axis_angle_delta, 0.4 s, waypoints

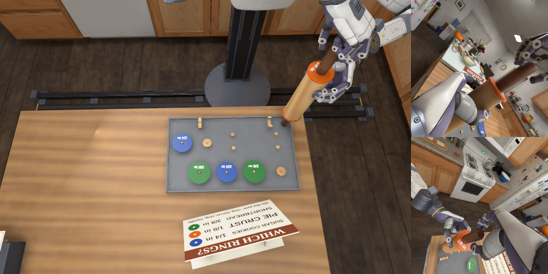R 548 56 420, 0 0 -100, 55 83 0, 36, tips 15 21 124, 24 72 125, 7 72 125, -10 40 66, -21 39 59. L 548 63 286, 17 -99 0, -99 -17 -1, 52, tips 16 -14 124, 24 -81 125, 7 -81 125, -10 -43 56, -22 -42 51. Base. Camera 920 -243 880, -35 1 -94, 3 100 0

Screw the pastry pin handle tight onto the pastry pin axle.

right position: 0.1 0.1 0.0; rotation: 0.01 0.00 1.00 46.6; gripper: 2.7; thumb: 0.0 0.4 0.0; index: 0.0 -0.5 0.0; middle: 0.0 -0.4 0.0; ring: 0.0 0.0 0.0; little: 0.0 0.0 0.0
left position: 0.0 0.1 -0.2; rotation: -0.07 0.99 -0.09 0.2; gripper: 3.7; thumb: 0.2 -4.0 -1.2; index: -0.2 2.1 -0.4; middle: 0.0 2.1 -0.5; ring: 0.0 0.1 0.0; little: 0.0 0.0 0.0
base: 0.0 0.0 0.0
